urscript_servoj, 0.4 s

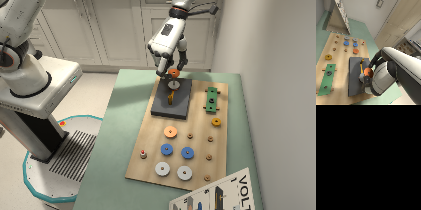R joints -26 39 70 -69 117 107, 656 140 111, 15 -7 -99, -39 -92 0, 19, tips 24 38 155, 24 96 157, 9 62 96, -14 59 85, -30 57 77. Torso joints 501. Camera 829 -446 670, -25 59 -77, 94 33 -5
servoj([-0.4538, 0.6807, 1.2197, -1.2060, 2.0451, 1.8607])
rq_move(219)
set_thumb([0.024, 0.038, 0.155])
set_index([0.024, 0.096, 0.157])
set_middle([0.009, 0.062, 0.096])
set_ring([-0.014, 0.059, 0.085])
set_little([-0.030, 0.057, 0.077])
set_torso([0.501])

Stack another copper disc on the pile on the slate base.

servoj([-0.4520, 0.6869, 1.2303, -1.1934, 2.0224, 1.8802])
rq_move(247)
set_thumb([0.024, 0.041, 0.154])
set_index([0.024, 0.093, 0.156])
